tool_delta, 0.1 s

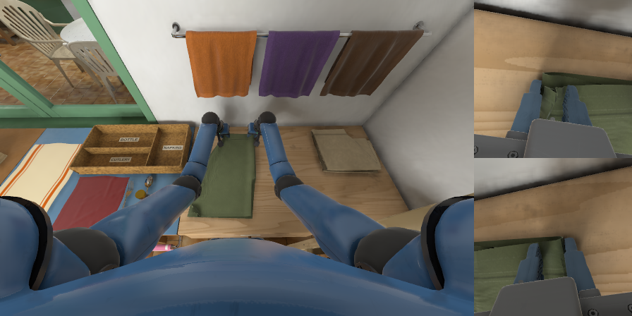R 86 718 608, -21 90 38, 98 20 6, 28. L -68 718 604, 22 90 38, 98 -21 -7, 28. Base. Head 0 58. Camera 1539, 0 85 53, 100 0 0

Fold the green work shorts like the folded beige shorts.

R500495502500499500492 L500504502500500500493 B500500500
